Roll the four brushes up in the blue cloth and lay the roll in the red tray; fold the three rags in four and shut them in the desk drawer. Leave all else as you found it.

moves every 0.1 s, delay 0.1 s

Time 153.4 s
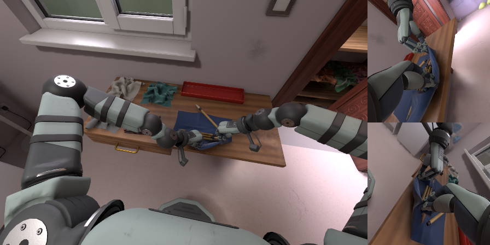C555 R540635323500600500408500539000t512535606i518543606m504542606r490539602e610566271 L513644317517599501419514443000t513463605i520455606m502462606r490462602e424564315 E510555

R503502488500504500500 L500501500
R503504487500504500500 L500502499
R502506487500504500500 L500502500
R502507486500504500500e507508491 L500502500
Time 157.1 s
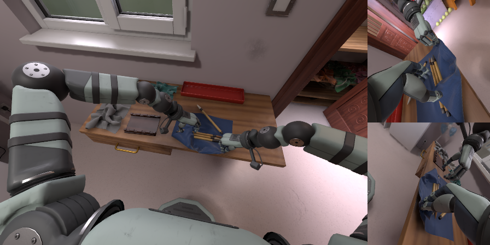C555 R542641313500600500413500550000t512535606i518543606m504542606r490539602e616570263 L503634332501600500400500495045t513489605i518432605m503432605r490431602e420553311 E510555

L494509515500513500500
L495510513500512500500
L497507508501508500500
hold
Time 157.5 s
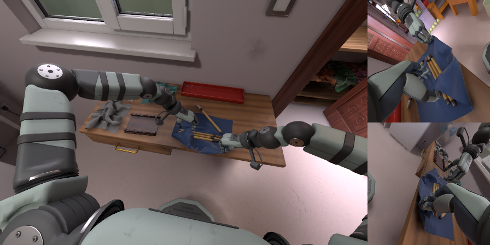C555 R542641313500600500413500550000t512535606i518543606m504542606r490539602e616570263 L501638338500600500401500511045t513489605i518432605m503432605r490431602e423555313 E510555

L499500499500500500500
hold
hold
L500505498t500497500i500502500m500502500r500502500
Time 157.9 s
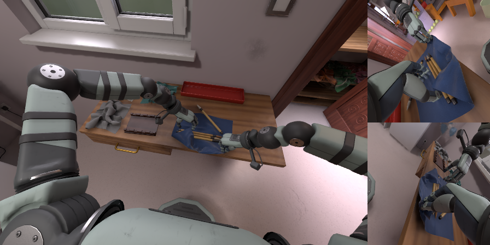C555 R542641312500600500413500550000t512535606i518543606m504542606r490539602e616570263 L501638339500600500401500514045t513489605i518432605m503432605r490431602e424556313 E510555

L501510497t500496500m500501500r500503500
L502512497t501488498i500506499m500503499r500503500
L502511498t500499500i500502500m500502500
L502511497t500492499i500505500m500503500
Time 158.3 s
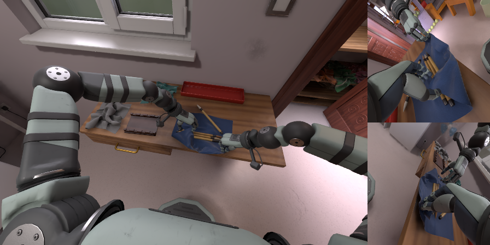C555 R542641313500600500413500550000t512535606i518543606m504542606r490539602e616570263 L502642338500600500401500514038t513484604i518435605m503434605r490434602e425557314 E510555

L501510497t499504501i500499501m500501501
L500506498i500499500
L500502499
hold
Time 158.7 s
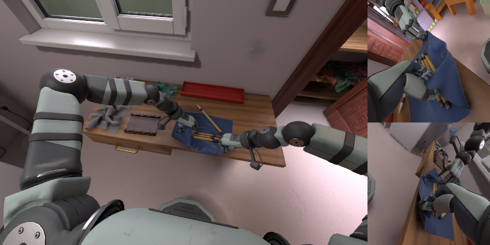C555 R542641312500600500413500550000t512535606i518543606m504542606r490539602e616570263 L502646337500600500401500514035t513484605i518436606m503436606r490435602e426560315 E510555

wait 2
L499501499
L499502499
L499503499
L500503499
